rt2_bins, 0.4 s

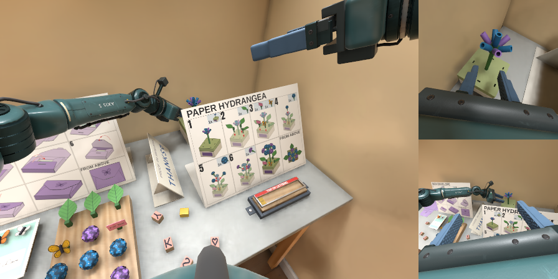R 425 -106 446, 62 69 -39, 75 -66 3, 110. L 720 104 134, 59 -57 -57, -69 -72 0, 40. Base. Head 1 40. Camera 114 1 508, 77 1 -64, 1 -100 0

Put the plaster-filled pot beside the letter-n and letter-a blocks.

0 128 128 128 128 128 128 0 145 112 111 130 129 127 181 128 128 128 128 128
